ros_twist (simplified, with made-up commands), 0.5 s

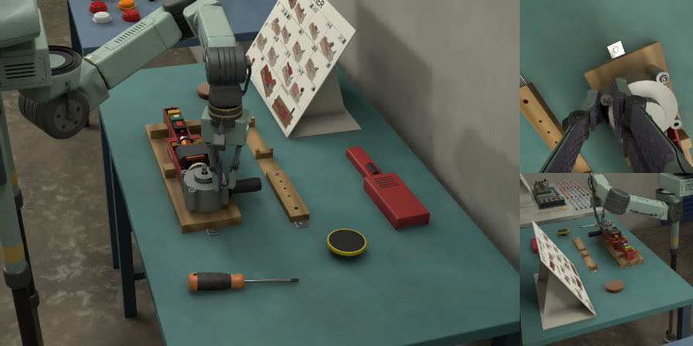R 525 -241 103, 0 0 -100, -91 41 0, 15. Base. Camera 178 -1494 974, 26 79 -55, 95 -30 3

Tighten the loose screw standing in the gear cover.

twist: {linear: {x: 0.010, y: 0.001, z: 0.000}, angular: {x: 0.00, y: 0.00, z: 2.05}}
gripper: {position: 0.015}
cmd_vel: {linear: {x: 0.000, y: 0.000}, angular: {z: 0.000}}
